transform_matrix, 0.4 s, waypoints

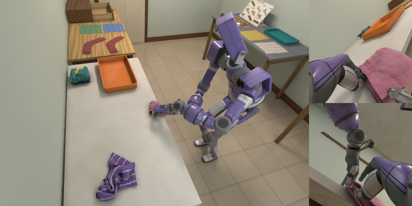R 530 -1 13, 100 1 -9, 9 0 100, 11, tips 15 29 124, 15 66 124, 6 44 73, -10 40 66. L 628 9 18, 22 -14 -97, -82 52 -26, 0, tips 14 -46 122, 21 -50 125, 6 -48 126, -13 -47 122. Base. Camera 940 838 1034, -23 -66 -71, -96 28 5
right matrix: -0.013 0.090 0.996 0.530 1.000 -0.002 0.013 -0.001 0.003 0.996 -0.090 0.013; gripper: 0.011; thumb: 0.015 0.029 0.124; index: 0.015 0.066 0.124; middle: 0.006 0.044 0.073; ring: -0.010 0.040 0.066
left matrix: -0.535 -0.815 0.222 0.628 -0.845 0.517 -0.137 0.009 -0.003 -0.260 -0.966 0.018; gripper: 0.000; thumb: 0.014 -0.046 0.122; index: 0.021 -0.050 0.125; middle: 0.006 -0.048 0.126; ring: -0.013 -0.047 0.122
base: 0.000 0.000 0.000

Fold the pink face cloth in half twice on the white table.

right matrix: -0.007 0.090 0.996 0.542 1.000 -0.002 0.007 -0.002 0.003 0.996 -0.090 0.019; thumb: 0.015 0.027 0.124; index: 0.015 0.067 0.125; middle: 0.006 0.044 0.074
left matrix: -0.528 -0.819 0.224 0.628 -0.849 0.509 -0.142 0.009 0.002 -0.265 -0.964 0.018; thumb: 0.019 -0.073 0.107; index: 0.019 -0.028 0.114; middle: 0.005 -0.037 0.120
base: 0.001 0.000 0.000
